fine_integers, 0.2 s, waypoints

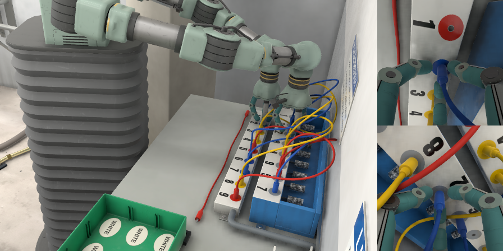R 654 -152 104, 1 0 -100, -9 100 0, 24, tips 0 -20 146, 17 10 147, -17 10 147. L 602 -10 54, 1 0 -100, 94 35 1, 24, tips 0 20 147, 17 -10 147, -18 -10 146. Base. Camera 317 -1181 730, 2 85 -52, 100 0 4
65357,-15209,10427,-1444,31277,19,2392,0,-1994,14634,1738,1022,14652,-1710,995,14659,60155,-986,5430,17805,25734,92,2426,0,1993,14652,1732,-1016,14667,-1761,-1025,14644,0,0,0

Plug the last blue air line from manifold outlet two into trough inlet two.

65354,-15153,13640,-1440,31280,17,2426,0,-2052,14614,1699,1038,14642,-1690,993,14660,60122,-984,8749,17805,25732,85,2436,0,1979,14647,1683,-1031,14658,-1777,-1015,14671,3,-4,-2
